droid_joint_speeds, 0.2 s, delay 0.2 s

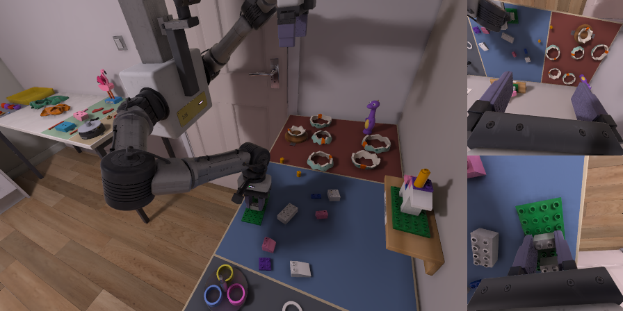R joints 99 49 -117 115 82 -78 -29, 466 -267 28, 2 -18 -98, -100 -10 0, 30. L joints 126 -2 -91 50 121 -111 55, 524 -46 467, 0 0 -100, 5 100 0, 94. Torso joints 310. Base. Camera 681 -679 601, -42 66 -62, 89 43 -15

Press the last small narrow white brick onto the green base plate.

[0.00, 0.00, 0.00, 0.00, 0.00, 0.00, 0.00, 0.50, 0.00, 0.00, 0.00, 0.01, 0.00, 0.00, 0.01, 0.00, 0.002, 0.000, 0.000, 0.00]
